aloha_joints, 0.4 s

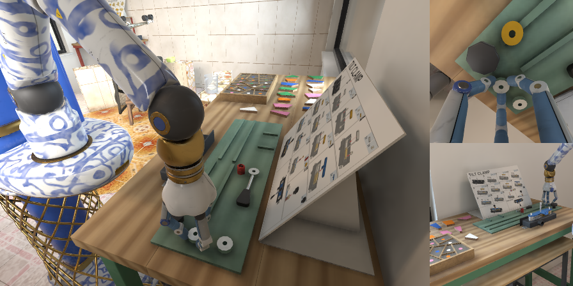R joints 19 39 8 94 -8 47 -28, 548 -117 875, 0 0 -100, 94 34 0, 23, tips 0 -19 146, 16 10 146, -18 10 146. Torso joints 521. Base. Camera 704 -356 1246, -34 79 -52, 93 36 -6
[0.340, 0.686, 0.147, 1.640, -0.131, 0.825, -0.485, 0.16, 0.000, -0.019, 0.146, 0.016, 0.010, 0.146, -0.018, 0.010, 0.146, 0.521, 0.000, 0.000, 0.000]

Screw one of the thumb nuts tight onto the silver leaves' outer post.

[0.299, 0.568, 0.215, 1.748, -0.165, 0.843, -0.588, 0.06, 0.000, -0.008, 0.141, 0.003, 0.002, 0.140, -0.006, 0.003, 0.140, 0.521, 0.000, 0.000, 0.000]
